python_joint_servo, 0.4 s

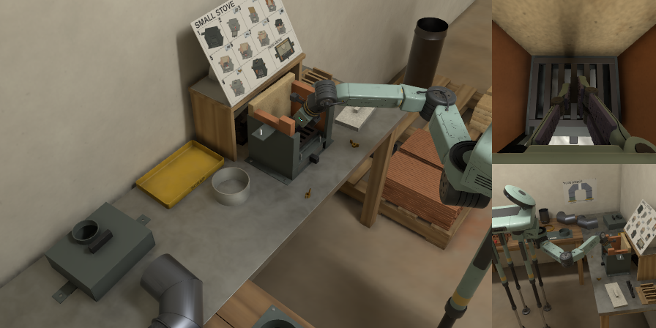R joints 60 88 -83 103 -111 75 44, 847 -75 115, 50 0 -87, 0 -100 0, 12. Torso joints 615. Base. Camera 81 1020 1266, 48 -52 -71, -76 -65 -4
arm.servo_j([1.041, 1.542, -1.457, 1.791, -1.930, 1.304, 0.772])
arm.gripper.move(0.012)
torso.move(0.615)
base.move(0.000, 0.000, 0.000)

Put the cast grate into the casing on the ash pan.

arm.servo_j([1.048, 1.519, -1.484, 1.804, -1.969, 1.282, 0.793])
arm.gripper.move(0.006)
